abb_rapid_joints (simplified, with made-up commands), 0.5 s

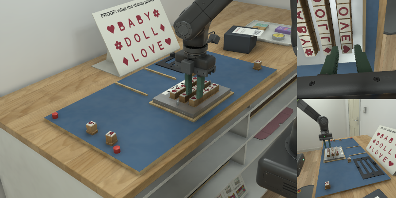R joints -14 27 110 0 43 107, 424 25 74, 0 0 -100, -100 4 0, 28. Torso joints 459. Camera -111 864 604, 57 -67 -48, -77 -63 -4
MoveAbsJ [-14.2,26.9,110.3,-0.1,42.6,106.5], v10, fine, tool0;
g_MoveTo 27.8;
Set_torso [459.4];

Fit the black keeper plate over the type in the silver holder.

MoveAbsJ [-1.0,28.6,99.7,-0.2,51.9,68.4], v300, fine, tool0;
